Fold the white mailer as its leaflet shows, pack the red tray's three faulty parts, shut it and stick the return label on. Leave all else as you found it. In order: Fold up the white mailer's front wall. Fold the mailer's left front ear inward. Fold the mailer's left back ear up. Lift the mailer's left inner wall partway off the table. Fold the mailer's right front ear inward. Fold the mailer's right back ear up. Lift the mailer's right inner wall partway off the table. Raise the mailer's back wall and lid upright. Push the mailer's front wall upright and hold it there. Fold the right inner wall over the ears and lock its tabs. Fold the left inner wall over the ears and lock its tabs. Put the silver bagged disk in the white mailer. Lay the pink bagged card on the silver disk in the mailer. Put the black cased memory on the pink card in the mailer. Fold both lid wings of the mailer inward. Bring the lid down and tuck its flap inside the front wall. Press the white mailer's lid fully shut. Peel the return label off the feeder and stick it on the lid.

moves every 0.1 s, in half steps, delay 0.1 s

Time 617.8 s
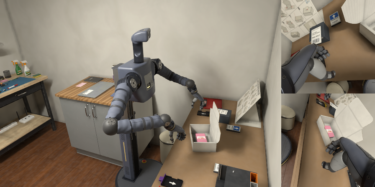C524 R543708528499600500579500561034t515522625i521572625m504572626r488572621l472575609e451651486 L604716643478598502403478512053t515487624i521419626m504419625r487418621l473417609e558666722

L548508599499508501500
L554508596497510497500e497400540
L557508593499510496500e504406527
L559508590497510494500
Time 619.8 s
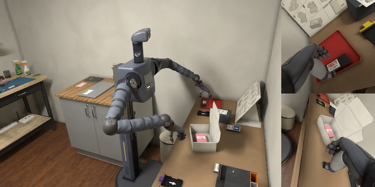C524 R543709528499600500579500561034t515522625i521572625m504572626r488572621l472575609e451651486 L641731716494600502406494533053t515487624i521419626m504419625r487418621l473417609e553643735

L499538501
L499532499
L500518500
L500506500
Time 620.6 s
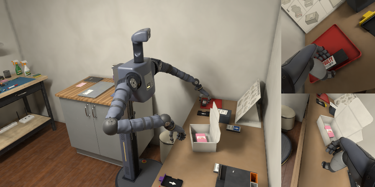C524 R543708528499600500579501561034t515522625i521572625m504572626r488572621l472575609e451650486 L640742717494600502406494533049t515485624i521421626m504421625r487420621l473420609e553653732

Lt500496500i500505500m500505500r500505500l500505500
Lt500501500i500506500m500505500r500505500l500505500
Li500506500m500505500r500505500l500505500
Li500506500m500505500r500505500l500505500
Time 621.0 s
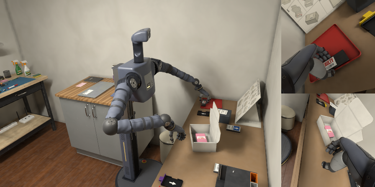C524 R543708528499600500579500561034t515522625i521572625m504572626r488572621l472575609e451650486 L640742717494600502406494533041t515483624i521427626m504427625r487427621l473426609e553653732

Li500506500m500505500r500505500l500505500
Li500500499m500505500r500505500l500505500
Lt500497500i500502500m500501500r500506500l500505500
Lt500490499i500504499
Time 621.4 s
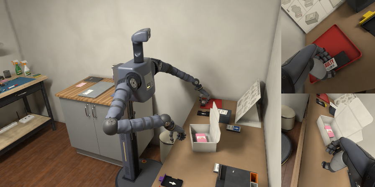C524 R543709528499600500579500561034t515522625i521572625m504572626r488572621l472575609e451650486 L640742717494600502406494533040t515486624i521431625m504432626r487432622l473432609e553653732

Lt501484498i500508499m500501499r500501500
Lt501482497i500508498m500503498r500502499
Lr501503499
Li499510498m500505499l500502500
hold
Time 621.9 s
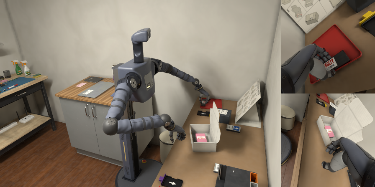C524 R543708528499600500579500561034t515522625i521572625m504572626r488572621l472575609e451650486 L640742717494600502406494533037t516484624i521431626m504431625r487432622l473434609e553653732

Lr500503499
L500496500
L500472503
L500444497
L496430476500500506500t499483498m500504499
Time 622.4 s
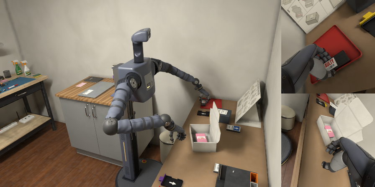C524 R543709528499600500579501561034t515522625i521572625m504572626r488572621l472575609e451651486 L640739717494600502406494533037t516484624i521432626m504432625r487433622l473436609e552651733

L489432452501500510500
L480442429501498513500
L470454414501496516500
L460466410501494513500
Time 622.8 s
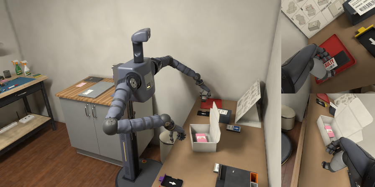C524 R543708528499600500579501561034t515522625i521572625m504572626r488572621l472575609e451650486 L639727710490599503406490533037t515484625i521432626m503432626r487433622l473436609e556633736

L453476408500492508500
L443486407501490507500
L442490408501488507500
L443490410501488504500
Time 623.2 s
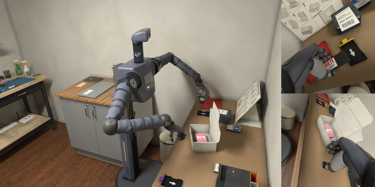C524 R543709528499600500579501561034t515522625i521572625m504572626r488572621l472575609e451651486 L627720688481598504406481527037t515484625i521432626m503432626r487433622l473436609e558628735

L445490408501488504500
L446490407501490504500
L448492405501490504500
L450492405500492503500
